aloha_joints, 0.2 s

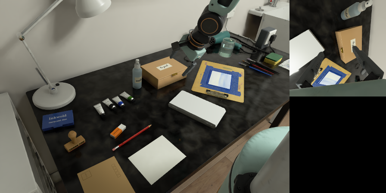R joints -20 37 8 120 -50 -5 -59, 512 281 153, 32 32 -89, 63 63 46, 80. Torso joints 163. Camera -196 319 544, 77 10 -63, 16 -99 4
[-0.356, 0.651, 0.138, 2.101, -0.870, -0.086, -1.022, 0.99, 0.163]

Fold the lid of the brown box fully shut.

done
